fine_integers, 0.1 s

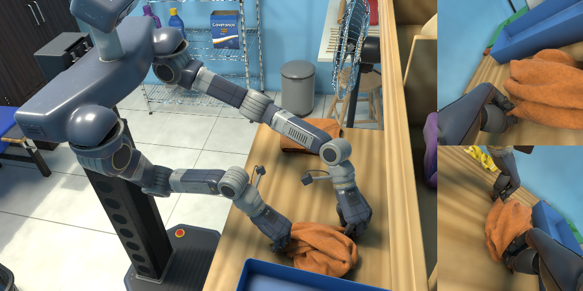R 478 -128 19, 1 0 -100, 97 -23 1, 0, tips 16 47 124, 23 54 126, 6 50 126, -12 47 122, -27 49 109. L 661 -55 17, 1 0 -100, -58 82 -1, 0, tips 15 -38 125, 21 -53 126, 3 -53 124, -13 -47 121, -28 -49 109. Base. Camera 605 -729 922, -30 70 -65, 95 30 -12
47807,-12844,1874,24608,19497,126,0,1649,4655,12446,2265,5429,12576,637,4983,12585,-1244,4708,12202,-2725,4898,10924,66061,-5506,1727,-9469,29896,-88,0,1517,-3821,12519,2142,-5311,12648,276,-5304,12399,-1256,-4704,12125,-2759,-4918,10932,0,0,0

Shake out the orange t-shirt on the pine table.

47790,-12842,1530,24632,19526,37,0,2049,8460,10200,1894,3231,11453,482,3785,11923,-1243,4788,12199,-2711,4920,10923,66009,-5387,1325,-9484,29926,3,0,2096,-8002,10186,1821,-2845,11388,427,-4384,11964,-1255,-4694,12124,-2726,-4928,10927,-1,-19,-1
